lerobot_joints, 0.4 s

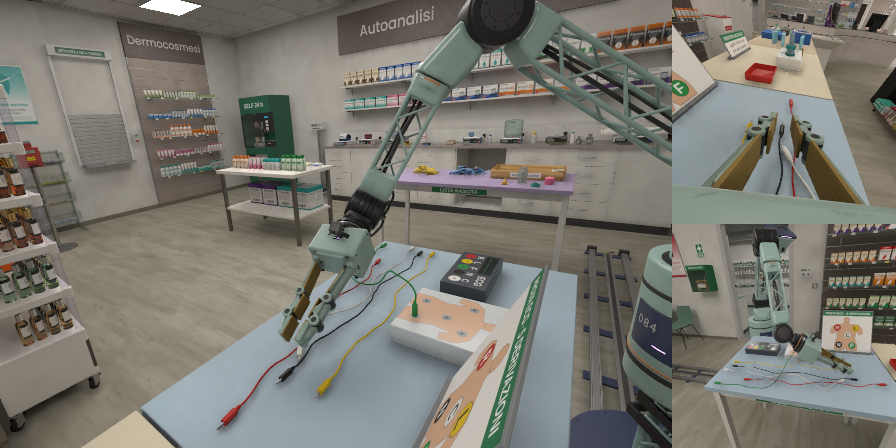R joints 4 51 100 96 54 33, 973 198 75, 42 77 -48, 87 -48 0, 28. Torso joints 89. Camera 849 729 451, 7 -95 -30, -100 -5 -6
{"j1.pos": 4.4, "j2.pos": 51.4, "j3.pos": 99.7, "j4.pos": 96.2, "j5.pos": 53.5, "j6.pos": 33.3, "grip.pos": 16, "t1.pos": 88.8}

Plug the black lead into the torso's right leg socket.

{"j1.pos": 4.2, "j2.pos": 51.9, "j3.pos": 99.9, "j4.pos": 97.7, "j5.pos": 53.6, "j6.pos": 32.2, "grip.pos": 16, "t1.pos": 88.9}
